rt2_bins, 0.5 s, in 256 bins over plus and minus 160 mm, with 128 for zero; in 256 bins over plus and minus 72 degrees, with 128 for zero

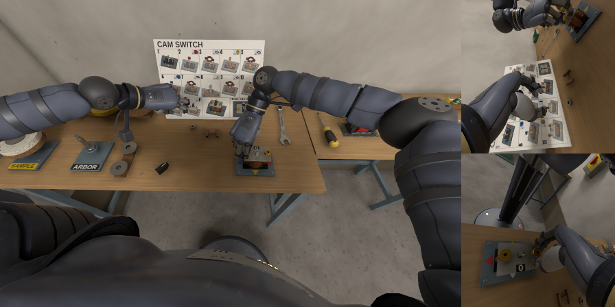R 437 39 943, 0 -1 -100, -95 32 0, 13, tips 15 33 124, 24 62 124, 6 61 124, -10 40 61, -21 40 55. L 499 300 1012, 57 10 -82, -40 90 -16, 29, tips 15 -24 125, 24 -68 125, 7 -69 125, -10 -40 66, -21 -39 59. Head 14 56. Camera 120 17 1394, 54 13 -83, 24 -97 0

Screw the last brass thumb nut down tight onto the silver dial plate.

0 128 128 128 128 128 31 255 128 129 127 128 127 128 128 128 128 128 129 126 128 129 125 128 128 128 128 128 128 177 128 128 128 128 128 128 128 128 128 128 128 128 128 128 128 128 128
